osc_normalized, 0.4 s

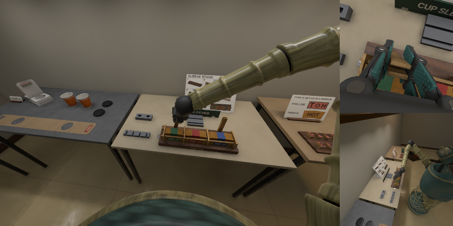R 644 4 951, 52 11 -85, -3 -99 -14, 23. Base. Camera 134 7 1444, 75 7 -66, 9 -100 0

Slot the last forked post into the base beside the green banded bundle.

[0.043, 0.034, -0.007, -0.068, 0.096, 0.007, 1.00, 0.000, 0.000, 0.000]
